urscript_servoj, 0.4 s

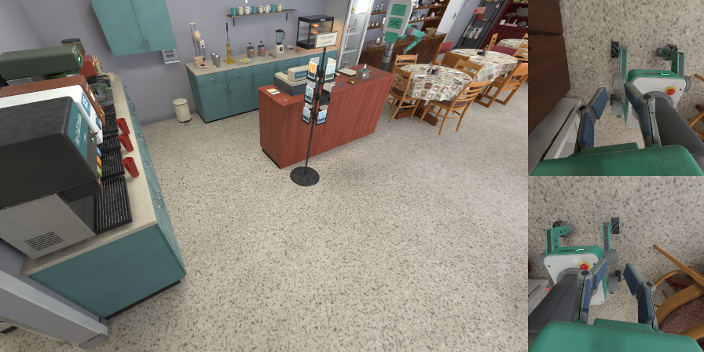R joints 80 9 23 117 -148 -42 -22, 221 -196 621, 0 0 -100, -26 -96 0, 28. L joints 82 2 19 116 -150 -39 -14, 220 186 622, 0 0 -100, 26 -97 0, 29. Torso joints 348. Base. Camera -4912 -2684 2044, 41 61 -68, 82 -57 -1
servoj([1.3922, 0.1579, 0.3946, 2.0360, -2.5862, -0.7386, -0.3926]) # right
rq_move(193) # right
servoj([1.4290, 0.0348, 0.3281, 2.0293, -2.6170, -0.6807, -0.2455]) # left
rq_move(192) # left
set_torso([0.348])
set_base([0.000, 0.000, 0.0000])

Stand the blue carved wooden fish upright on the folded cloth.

servoj([1.3926, 0.1574, 0.3944, 2.0353, -2.5849, -0.7371, -0.3934]) # right
servoj([1.4294, 0.0346, 0.3277, 2.0287, -2.6161, -0.6789, -0.2462]) # left
set_base([0.106, -0.014, 0.0409])
